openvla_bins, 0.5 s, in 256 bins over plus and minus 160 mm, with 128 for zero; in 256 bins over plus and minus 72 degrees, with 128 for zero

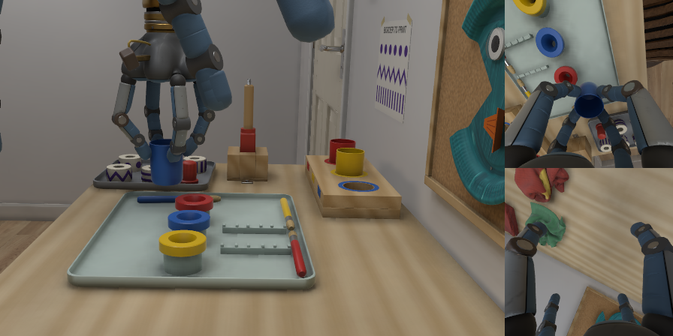R -72 -47 293, 26 97 -2, 41 -10 91, 195, tips 0 -110 179, 109 0 179, 0 109 179, -109 0 179. L -138 -33 881, -2 97 24, -89 9 -45, 47, tips 0 33 178, 33 0 178, 0 -33 178, -34 0 178. Base. Camera 296, 2 -97 -24

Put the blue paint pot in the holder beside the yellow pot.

129 128 128 128 128 128 255 128 128 128 128 128 128 128 128 128 128 128 128 215 122 146 128 118 126 42 128 128 128 128 128 128 128 128 128 128 128 128 128 128 128
